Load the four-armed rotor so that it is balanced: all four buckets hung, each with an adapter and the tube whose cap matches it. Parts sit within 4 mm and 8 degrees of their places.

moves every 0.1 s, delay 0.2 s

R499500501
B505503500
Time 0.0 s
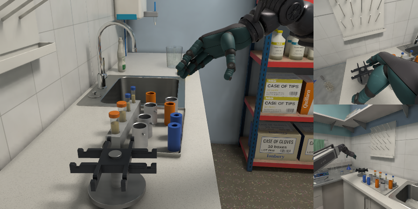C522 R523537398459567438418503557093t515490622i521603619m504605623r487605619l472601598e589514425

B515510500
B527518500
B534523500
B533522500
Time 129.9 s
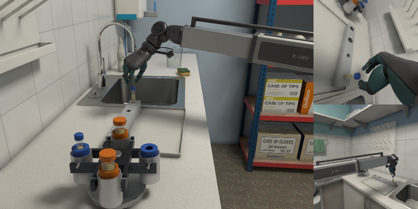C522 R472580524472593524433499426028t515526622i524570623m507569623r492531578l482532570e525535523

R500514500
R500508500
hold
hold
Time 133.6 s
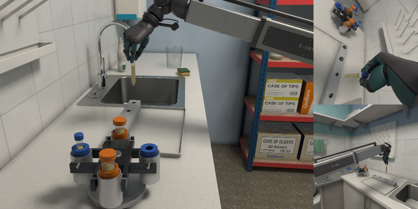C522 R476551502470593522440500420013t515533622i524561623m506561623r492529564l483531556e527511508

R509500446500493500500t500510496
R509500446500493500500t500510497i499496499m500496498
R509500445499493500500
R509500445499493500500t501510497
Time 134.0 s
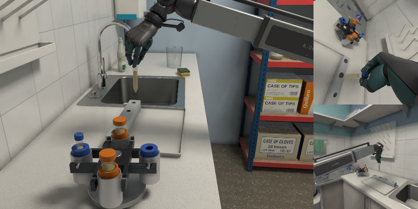C522 R480550479469593520448500415013t515533622i524561623m506561623r492529564l483531556e530510491

R508500446499494500500
R508500446500494499500
R508500446500493499500
R509500446499493500500
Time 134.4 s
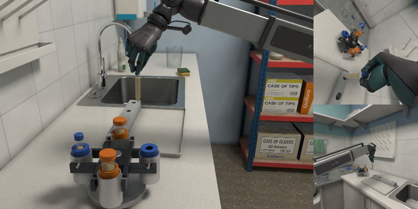C522 R484550456467593516455500410013t515533622i524562623m506561623r492529564l483531556e533511473

R509500446499493500500
R509500447499494500500
R508500447499494500500t501512496i499494499m500494498
R508500447499493500500t501514495i499493498
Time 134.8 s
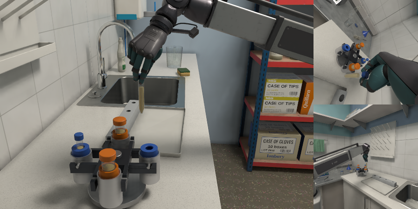C522 R488550432466593513464500407013t515533622i524562623m506561623r492529564l483531556e535511456

R508501447499493500500t501512496
R508502448499494500500t501513495m500493497
R507504453500494500500t501512496i499494499m500494498
R505506466t501511496i499495499m500495498
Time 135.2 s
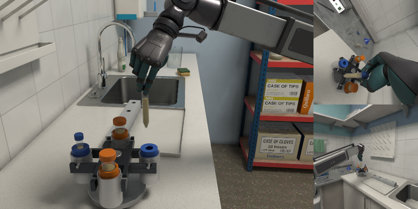C522 R491551410465593510473500404013t515533622i524561622m506561623r492529564l483531556e536511438

R503507479499497500500t501510496i499495499
R502505492t501510497
Rt501510497i499496499
hold
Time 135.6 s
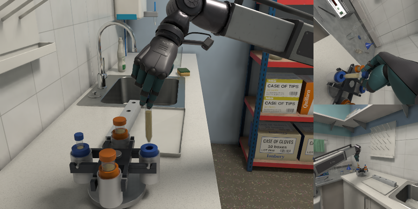C522 R493553396464593508478500402013t515533622i524561623m507561623r492529564l483531556e537513426

hold
R499500501
hold
R499500502
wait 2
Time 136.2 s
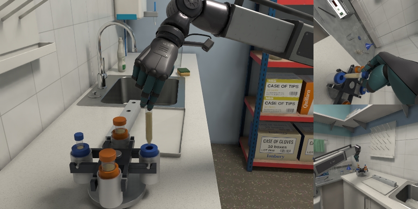C522 R493553396464593507478500402013t515533622i523561623m507561623r492529564l483531556e537513426

hold
R499505502501500500500
R499512503502500500500
R499516503
R499518502
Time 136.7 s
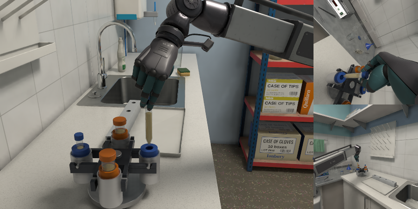C522 R493554397464593508478500402013t515533622i523561623m507561623r492529564l483531556e537514426

R499523502
R500528501
R500531501
R500531501
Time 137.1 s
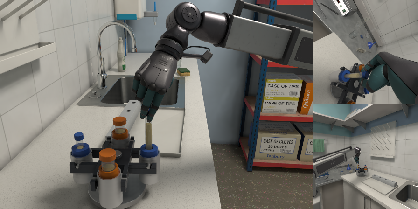C522 R493562397464593509478501402013t515533622i523561623m507561623r492529564l483531556e537520426

R500525501
R500517501
hold
R499502502
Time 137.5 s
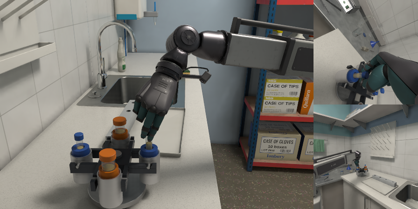C522 R493574397464593509478501402013t515533622i523561623m507561623r492529564l483531556e538530426

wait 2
R500500501t501508497i500497499m499497499r500500499
Rt500503499i500499500m500499500
R499501501t500499500i500501500m500501500r499500500l499500500
Rr499500500l499500500
